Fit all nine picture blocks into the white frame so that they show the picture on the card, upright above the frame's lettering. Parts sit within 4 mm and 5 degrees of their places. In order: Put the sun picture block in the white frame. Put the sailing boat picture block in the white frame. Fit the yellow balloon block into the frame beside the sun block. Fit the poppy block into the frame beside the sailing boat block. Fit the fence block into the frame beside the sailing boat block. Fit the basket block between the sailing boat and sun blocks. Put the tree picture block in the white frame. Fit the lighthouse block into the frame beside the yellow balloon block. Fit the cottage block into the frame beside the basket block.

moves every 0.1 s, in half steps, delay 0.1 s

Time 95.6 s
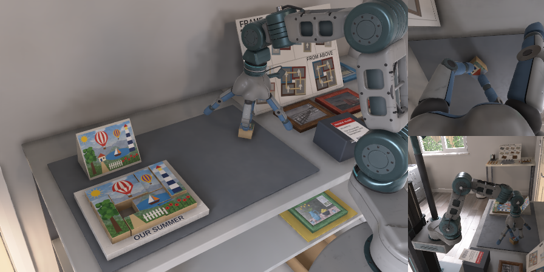C535 R538649481500600500476500403020t500481656i617500644m500519656r382500643e587558435

R500494498i493500505r507500505
R498486496500502500500i493500505r506500504
R488474486500510500500i493500505r506500504
R475462471500522500500i493500504r506500504
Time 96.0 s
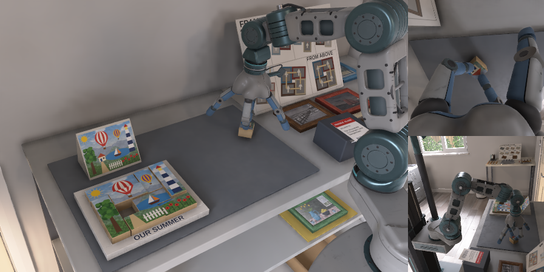C535 R537646480500600500473500404020t500481656i608500651m500519657r390500649e587557433

R458458451500538498500
R440458428500554498500i496500502r506500503
R427468415500566500500i496500502r506500503
R420478406500572500500i495500502r506500503e468496466
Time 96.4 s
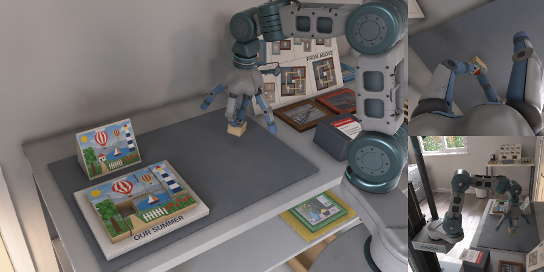C535 R528639469500600500446500416020t500481656i603500653m500519657r396500652e584556428

R419488402500576500500
R417494402498578500500
R417498402498578500500i498500501r503500502
R417500402500578500500
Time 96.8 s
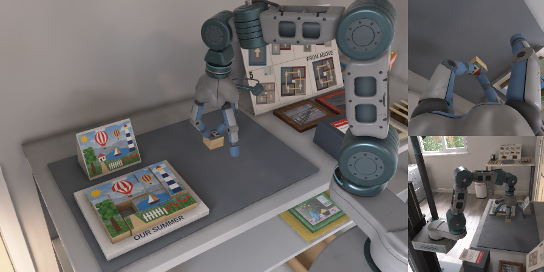C535 R511636449500600500410501456020t500481656i598500655m500519657r400500654e576555421

R417502402500578502500
R417500402500576502500
R417500404500576502500
R417502402500578500500
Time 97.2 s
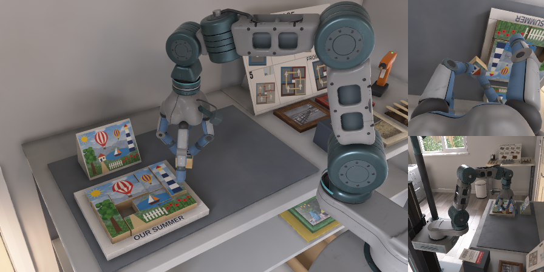C535 R491636425500600500402500518020t500481656i597500656m500519657r403500656e560557410

R417504402500578500500
R419506402500576502500
R424508410500570502500
R435506422500562502500
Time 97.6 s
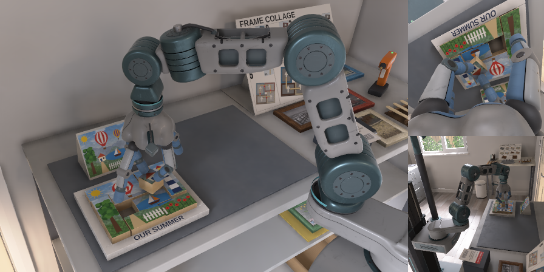C535 R476637407501600500421500561020t500481656i597500656m500519657r403500656e548559402

R450506442500548502500
R468504462500530502500
R484502480500516502500
hold
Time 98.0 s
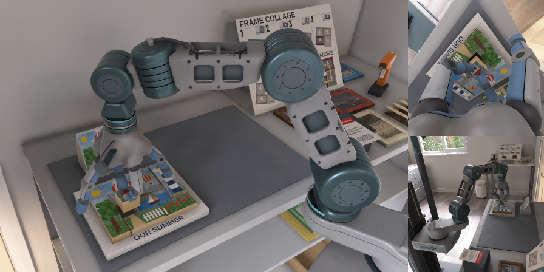C535 R466638396500600500444500583020t500481656i597500656m500519657r403500656e538563394

hold
hold
hold
Rm500484492
R500502500502500500500t500509496m500486493
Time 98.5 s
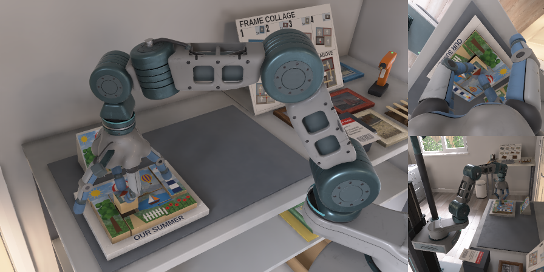C535 R466638396500600500444500583020t500481656i597500656m500519657r403500656e538563394

R502506498t500508497m500487494
R502508498502500500500m500488494
R502508500t500507497
R500508502m500489495
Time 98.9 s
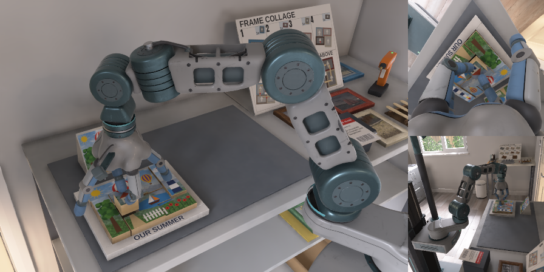C535 R466639396500600501444499583020t500481657i597500656m500519657r403500656e538563393

R500510500
R500510500t500506497
R500510500
R500510500m500490495
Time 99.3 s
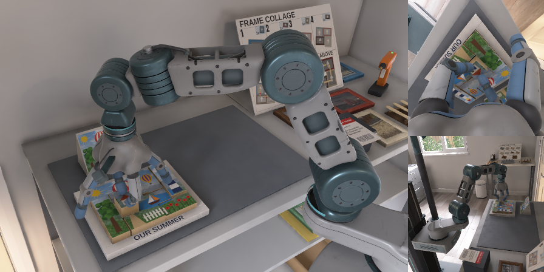C535 R466641396500600502444499583020t500481657i597500656m500520657r403500656e538563393

R502510500
R502508500
R500508500
R500510500
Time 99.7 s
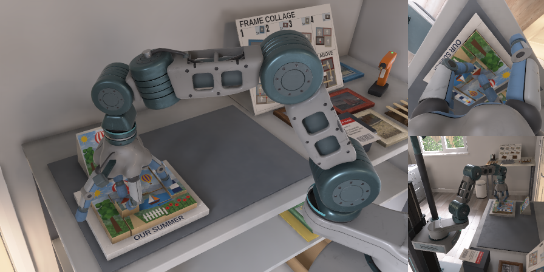C535 R467644396500600502444498583020t500481657i597500656m500520657r403500656e537564393

R500510500
R502508500
R500508500
R500508500
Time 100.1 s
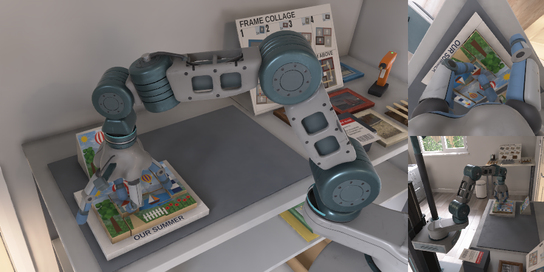C535 R467646396500600502444499583020t500481657i597500656m500520657r403500656e537564394

R500508500
R500506500
R500500500
hold
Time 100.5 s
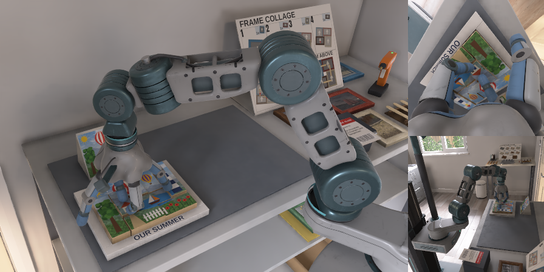C535 R467647396499600502444498583020t500481656i597500656m500520657r403500656e537564394

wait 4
R500498500t500504498i502500499m500492496r499500499
Rt500492501i511500494m500505500r490500495
R500494500t500476502i518500489m500523501r480500488
R500490500t500474501i522500486m500533501r481500488
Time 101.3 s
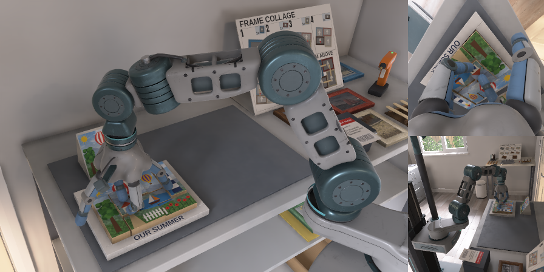C535 R467646396500600502444499583024t500478657i602500653m500520656r398500654e537564394

R502476500t500475500i515500489r486500490
R502458500502500502500i510500492r489500491
R506428499501500508500i506500495
R510406497502500516500
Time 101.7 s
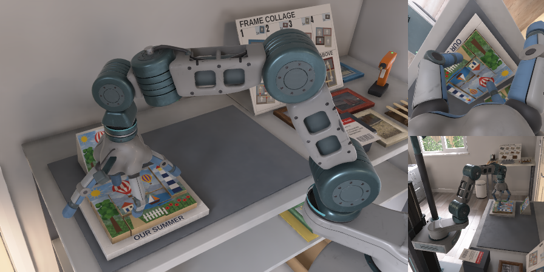C535 R467640396498600502444497583083t500449658i621500641m500551657r380500641e538563393

R516398498503500525500
R520404498504500531500
R525412497506500537500
R529418495505500543500
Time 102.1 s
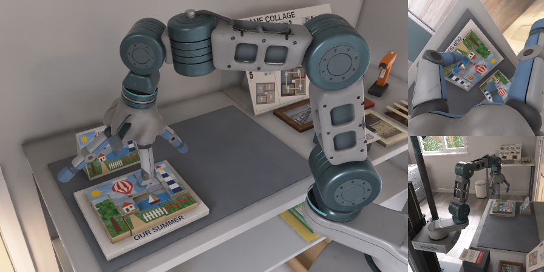C535 R470617395475597505447482583085t500448657i624500638m500552657r377500638e558554393

R531428496505500545500
R529438497505500543500
R522452499504500535500
R516468498503500527500
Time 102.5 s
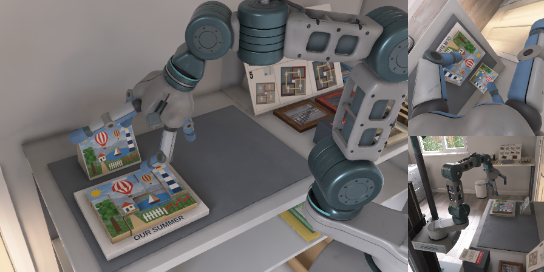C535 R475605394449586508454466582085t500448657i624500638m500552657r377500638e577552395

R510484499502500518500
R506494497503500512500
hold
hold
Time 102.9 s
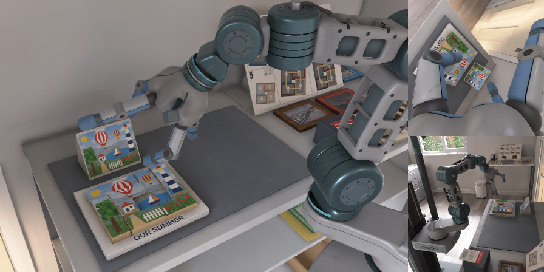C535 R476601394439579509459459581085t500448657i624500638m500552657r377500638e587553397

hold
hold
hold
hold
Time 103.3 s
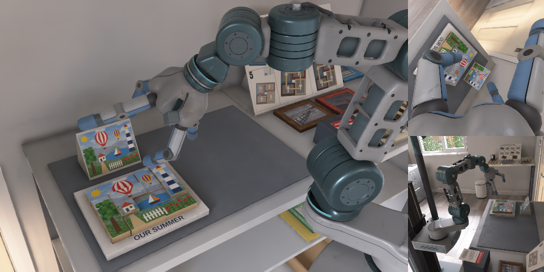C535 R476601394439579509459459581085t500448657i624500638m500552657r377500638e587553397

hold
hold
hold
hold
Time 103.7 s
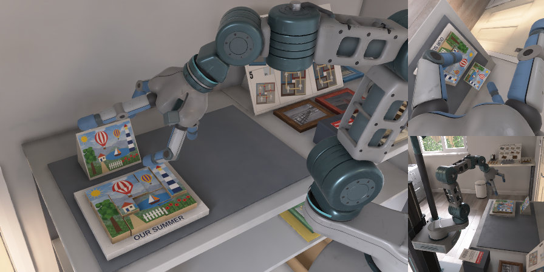C535 R476601394439579509459459581085t500448657i624500638m500552657r377500638e587553397

done
